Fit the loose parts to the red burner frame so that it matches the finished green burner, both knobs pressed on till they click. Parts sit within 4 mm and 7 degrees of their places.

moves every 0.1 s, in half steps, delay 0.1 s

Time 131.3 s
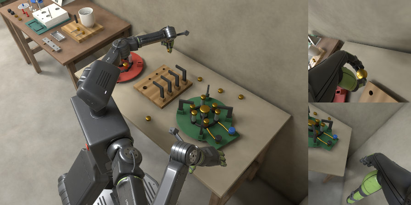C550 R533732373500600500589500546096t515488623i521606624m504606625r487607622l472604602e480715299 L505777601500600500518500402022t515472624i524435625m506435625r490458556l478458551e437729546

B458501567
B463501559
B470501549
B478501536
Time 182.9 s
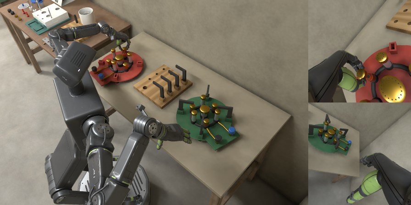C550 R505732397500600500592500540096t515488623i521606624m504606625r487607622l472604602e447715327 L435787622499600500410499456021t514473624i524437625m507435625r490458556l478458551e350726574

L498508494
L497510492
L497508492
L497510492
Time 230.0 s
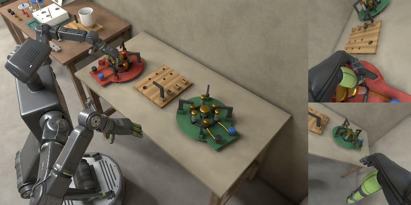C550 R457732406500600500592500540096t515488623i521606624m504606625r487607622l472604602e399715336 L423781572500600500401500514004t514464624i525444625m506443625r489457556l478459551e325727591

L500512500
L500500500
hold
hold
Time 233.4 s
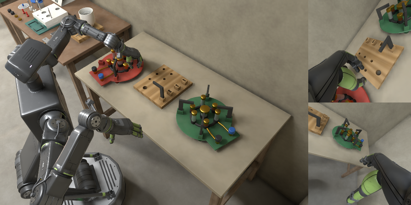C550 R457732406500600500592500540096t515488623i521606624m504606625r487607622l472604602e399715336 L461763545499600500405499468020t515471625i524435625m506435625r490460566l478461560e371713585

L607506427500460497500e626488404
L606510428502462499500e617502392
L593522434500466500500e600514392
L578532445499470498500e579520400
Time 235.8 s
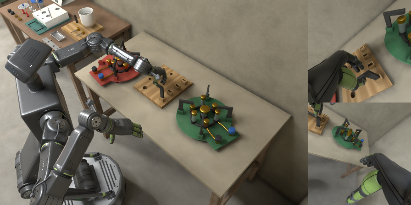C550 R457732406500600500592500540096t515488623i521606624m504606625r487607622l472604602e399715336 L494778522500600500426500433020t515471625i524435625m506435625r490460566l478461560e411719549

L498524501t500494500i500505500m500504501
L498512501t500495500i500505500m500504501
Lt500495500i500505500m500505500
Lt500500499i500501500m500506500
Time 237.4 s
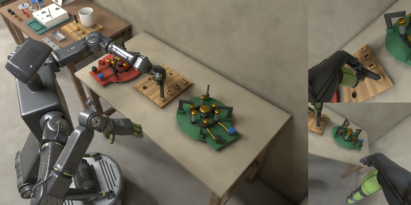C550 R458732406500600500592500540096t515488623i521606624m504606625r487607622l472604602e399715336 L494773522500600500426500433004t515462624i524443625m506442626r490460559l479460553e410716548

L498490501r500499499l500499499
hold
hold
L497488502r499499499l500499499
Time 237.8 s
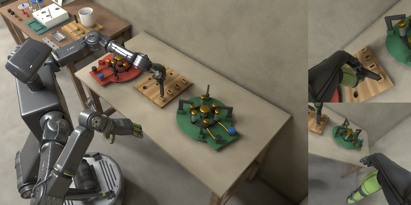C550 R458732406500600500592500540096t515488623i521606624m504606625r487607622l472604602e399715336 L494771522500600500426500433004t515462624i524443625m506442626r490459557l479460552e410715548

L497478502
L497482500
hold
hold
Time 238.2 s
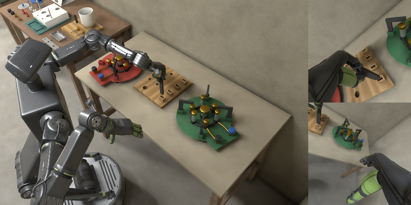C550 R457732406500600500592500540096t515488623i521606624m504606625r487607622l472604602e399715336 L494768523500600500426500433004t515462624i524443625m506442626r490458556l478459551e410714548

hold
B500501499
B498506494
B495517484
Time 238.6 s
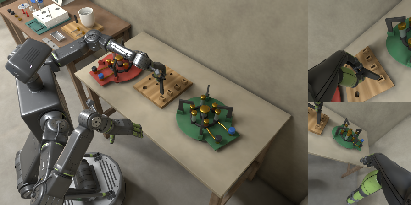C550 R457732406500600500592500540096t515488623i521606624m504606625r487607622l472604602e399715336 L494768522500600500426500433004t515462624i524443625m506442626r490458556l478459551e410714548

B491530472
B488542462
B486551454
B485558448
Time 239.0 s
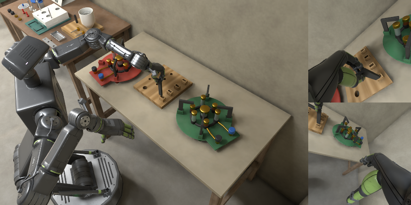C550 R446733407500600500594500533096t515488623i521606624m504606625r487607622l472604602e382715342 L491768521500600500421500439004t515462624i524443625m506442626r490458556l478459551e409714554

L500500500 B484561444
B484561443
B485559445
B486554450
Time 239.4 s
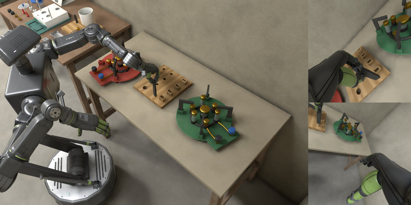C550 R420732415500600500599500517096t515488623i521606624m504606625r487607622l472604602e347715361 L483768519500600500412500453004t515462624i524443625m506442626r490458556l478459551e408714564

B488547457
B490536467
B493525477
B496512488
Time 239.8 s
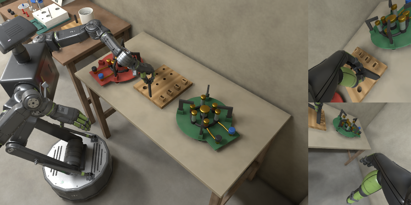C550 R401732424500600500600500504096t515488623i521606624m504606625r487607622l472604602e321715379 L477768519500600500406500465004t515462624i524443625m506442626r490458556l478459551e408714573

hold
hold
hold
hold
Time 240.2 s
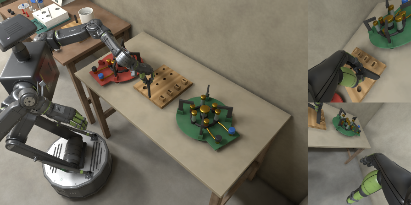C550 R398732424500600500600500502096t515488623i521606624m504606625r487607622l472604602e317715382 L476768518500600500406500467004t515462624i524443625m506442626r490458556l478459551e409714574

hold
hold
hold
L495480506500504500500
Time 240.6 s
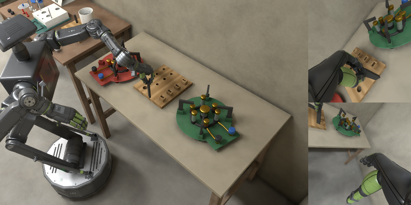C550 R398732425500600500600500502096t515488623i521606624m504606625r487607622l472604602e318715382 L476768518500600500406500467004t515462624i524443625m506442626r490458556l478459551e409714574

L488458514500510500500
L476444525500520500500
L463446538500530500500
L452448553500538500500
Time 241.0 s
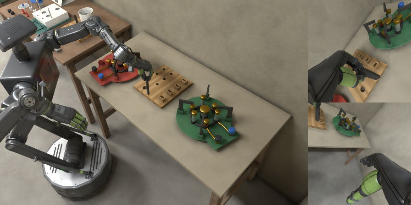C550 R398732424500600500600500502096t515488623i521606624m504606625r487607622l472604602e318715382 L474761521500600500403500474004t515462624i524443625m506442626r490458556l478459551e407710580

L441456566500542500500e457478612
L430460574498546501500e444486618
L425462580498550501500e433498621
L422466584500550500500e426510614
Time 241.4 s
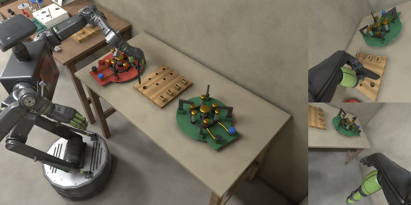C550 R398732425500600500600500502096t515488623i521606624m504606625r487607622l472604602e317715382 L462751534501600500400501504004t515462624i524443625m506442626r490458556l478459551e399706603

L422466584500550500500e421514603
L421468585501552502500
L422468584501552502500
L421476585500550503500
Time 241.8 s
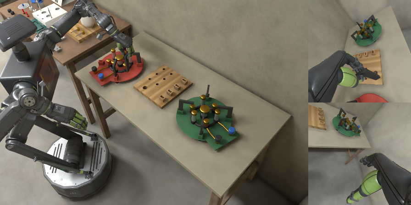C550 R398732425500600500600500502096t515488623i521606624m504606625r487607622l472604602e317715382 L446743552501600500409501541004t515462624i524443625m506442626r490458556l478459551e382709626

L421484585500550503500
L421492585501550502500
L421500585501550502500
L422504584500552503500
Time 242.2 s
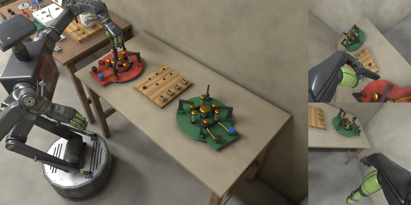C550 R398732425500600500600500502096t515488623i521606624m504606625r487607622l472604602e317715382 L430739571501600500430501571004t515462624i524443625m506442626r490458556l478459551e364716640

L424508583500552503500
L426518579500550503500t501481493m500510495r500499499
L429530577501550502500
L435546571501550502500
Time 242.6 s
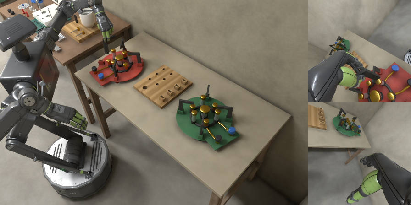C550 R398732425500600500600500502096t515488623i521606624m504606625r487607622l472604602e317715382 L414741588501600500460500592004t514462624i524443625m506442626r490458556l478459551e347723646

L442556563500550503500
L452566553500544503500
L462572544501538502500
L473574531501530502500
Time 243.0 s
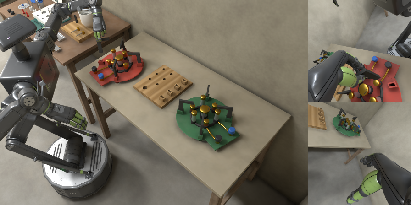C550 R398732425500600500600500502096t515488623i521606624m504606625r487607622l472604602e317715382 L401752602501600499495501600004t514462624i524443625m507442626r490457556l478459551e336727648

L482568520501522502500
L490552510501512502500
L495536503501506502500
L498520501
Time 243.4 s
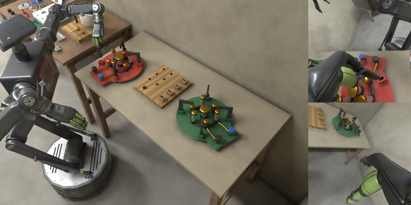C550 R398732425500600500600500502096t515488623i521606624m504606625r487607622l472604602e317715382 L397766607500600500512500599004t514463624i524443625m507442626r490457556l478459551e332728648

L500512500500502500500
hold
hold
hold
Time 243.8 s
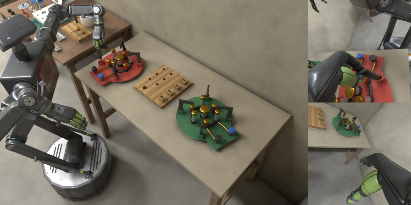C550 R398732425500600500600500502096t515488623i521606624m504606625r487607622l472604602e317715382 L397769608500600500514500599004t514463624i524443625m507442626r490457556l478459551e332729648

hold
Lt502481493i499509497
L502502496
hold
hold
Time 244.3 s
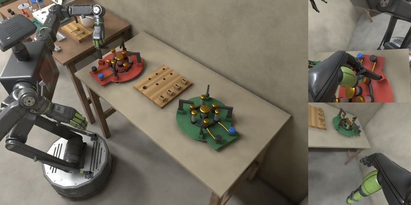C550 R398732425500600500600500502096t515488623i521606624m504606625r487607622l472604602e317715382 L397769607500600500514500599004t514463625i525443625m507442626r490457556l478459551e332729648

L500500500
hold
hold
L500504500
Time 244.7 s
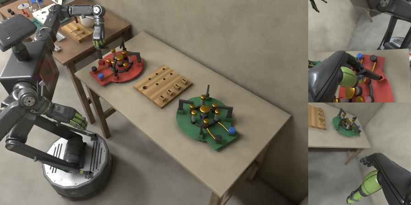C550 R398732425500600500600500502096t515488623i521606624m504606625r487607622l472604602e317715382 L397769607500600500514500599004t514463625i525443625m507442626r490457556l478459551e333729648

L497510500500498500500
L497514500500496500500
L497512500t503481493i498508497
L499510498500498500500
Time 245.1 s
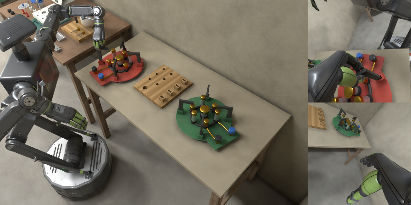C550 R398732425500600500600500502096t515488623i521606624m504606625r487607622l472604602e317715382 L397771607500600500512500599004t514463625i525443625m507442626r490457556l478459551e332729648

L499508498500498500500
L500510500
L500512500
L500512500
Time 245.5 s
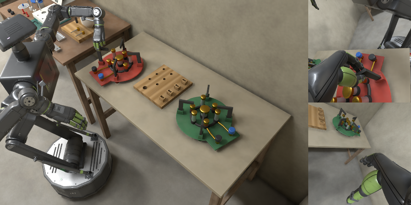C550 R398732425500600500600500502096t515488623i521606624m504606625r487607622l472604602e317715382 L396773607500600500511500599004t515463625i525443625m507443626r490457556l478459551e331729648

L500512500
L500512500
L500512500
L500512500
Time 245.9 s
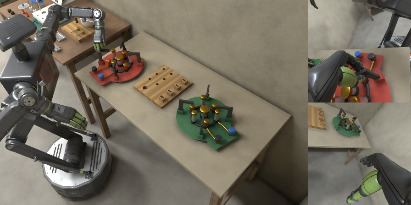C550 R398732425500600500600500502096t515488623i521606624m504606625r487607622l472604602e317715382 L396776607500600500511500599004t515463625i525443625m507443626r490457556l478459551e331729648

L500512500
L500510500
L500510500
L500512500
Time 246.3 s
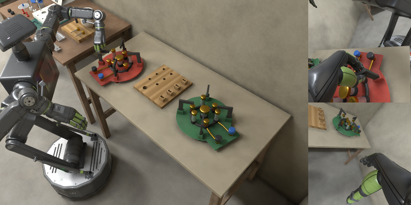C550 R398732425500600500600500502096t515488623i521606624m504606625r487607622l472604602e317715382 L396778607500600500511500599004t515463625i525443625m507443626r490457556l478459551e331729648

L500512500
L500512500
L499512498
L499512498
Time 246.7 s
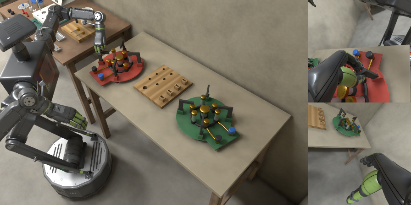C550 R398732425500600500600500502096t515488623i521606624m504606625r487607622l472604602e317715382 L396780607500600500511500599004t515463625i525443625m507443626r490457556l478459551e331729648

L500512500
L500500500t504481493
hold
hold
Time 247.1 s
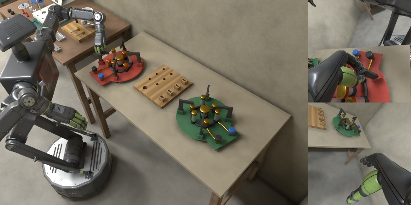C550 R398732425500600500600500502096t515488623i521606624m504606625r487607622l472604602e317715382 L396780607500600500511500599004t515463625i525443625m507443625r490457556l478459551e331729648

hold
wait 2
L501502502t502489496i499505498m499506497
Lt500499500i500501500m500501500
Lt500502500i500498500m500498500
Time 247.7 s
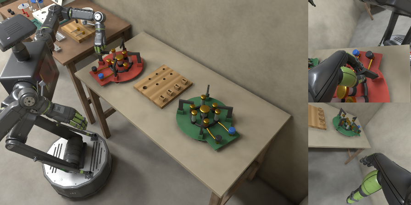C550 R398732425500600500600500502096t515488623i521606624m504606625r487607622l472604602e317715382 L396780607500600500511500599005t515463625i525443625m507443625r490457556l478459551e331729648

Lt500504500i500496500m500496500
Lt500508499i500492499m500492499r500501502l500501501
Li499494500m500494500r500501504l500501503
Lt500504500r500503504l501502506
